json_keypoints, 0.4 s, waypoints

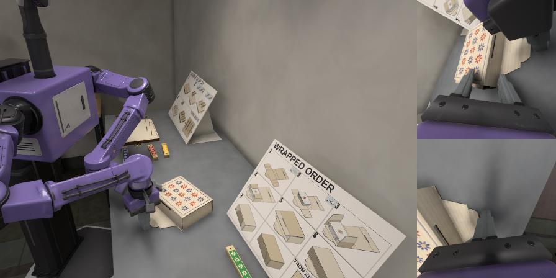R 453 -257 16, 1 -1 -100, -71 -71 0, 0. L 448 -140 44, 85 7 -53, -42 -52 -74, 53. Base. Camera 696 -858 647, -8 88 -46, 99 11 3
{"right": {"points": [451.4, -255.6, 135.7, 460.2, -250.2, 15.7, 446.1, -264.3, 15.7]}, "left": {"points": [346.4, -148.3, 106.9, 432.7, -159.4, 16.5, 463.5, -121.1, 70.9]}, "base": [0.0, 0.0, 0.000]}

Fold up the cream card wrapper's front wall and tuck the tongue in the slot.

{"right": {"points": [462.5, -248.6, 130.2, 470.9, -242.0, 10.2, 456.4, -256.5, 10.2]}, "left": {"points": [354.3, -144.8, 97.5, 436.6, -156.6, 4.2, 468.4, -119.0, 53.5]}}
